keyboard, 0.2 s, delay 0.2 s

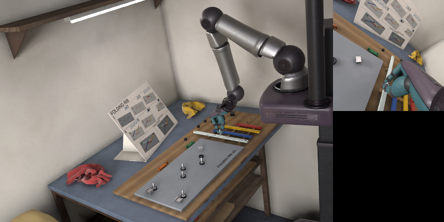R 107 826 1626, 0 100 0, -71 0 70, 0, tips 15 34 125, 17 52 126, 7 44 72, -9 41 63, -21 40 58. Base. Camera 1661, -7 38 92, 98 18 0

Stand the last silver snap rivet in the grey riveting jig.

> a29 f1 s34 q6
